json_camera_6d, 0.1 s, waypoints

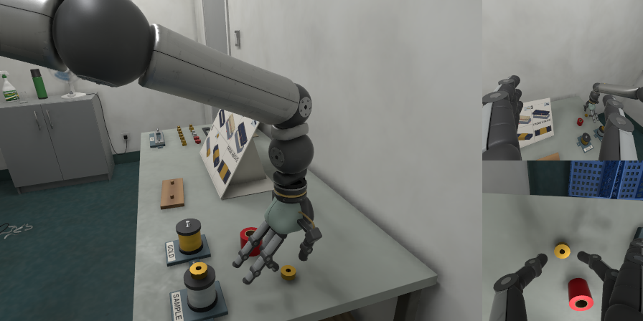R 97 199 615, 5 92 39, -92 19 -34, 47, tips 0 -34 145, 23 101 130, 0 31 147, -23 103 129. L -325 -437 725, 99 14 -7, -12 37 -92, 126, tips 0 76 145, 23 -74 147, 0 -74 147, -23 -74 147. Base. Camera 476, -5 -92 -39
{"right": {"position": [0.097, 0.199, 0.615], "rotation": [0.393, 0.344, -0.853, -0.918, 0.194, -0.345], "gripper": 0.047, "thumb": [0.000, -0.034, 0.145], "index": [0.023, 0.101, 0.130], "middle": [0.000, 0.031, 0.147], "ring": [-0.023, 0.103, 0.129]}, "left": {"position": [-0.325, -0.437, 0.725], "rotation": [0.107, -0.918, -0.382, -0.118, 0.369, -0.922], "gripper": 0.126, "thumb": [0.000, 0.076, 0.145], "index": [0.023, -0.074, 0.147], "middle": [0.000, -0.074, 0.147], "ring": [-0.023, -0.074, 0.147]}, "base": [0.000, 0.000, 0.000]}

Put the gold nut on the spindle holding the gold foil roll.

{"right": {"position": [0.098, 0.215, 0.628], "rotation": [0.424, 0.335, -0.841, -0.904, 0.212, -0.372], "gripper": 0.039, "thumb": [0.000, -0.030, 0.145], "index": [0.023, 0.103, 0.129], "middle": [0.000, 0.027, 0.147], "ring": [-0.023, 0.103, 0.128]}, "left": {"position": [-0.325, -0.438, 0.725], "rotation": [0.106, -0.919, -0.381, -0.118, 0.369, -0.922], "gripper": 0.126, "thumb": [0.000, 0.076, 0.145], "index": [0.023, -0.074, 0.147], "middle": [0.000, -0.074, 0.147], "ring": [-0.023, -0.074, 0.147]}, "base": [0.000, 0.000, 0.000]}
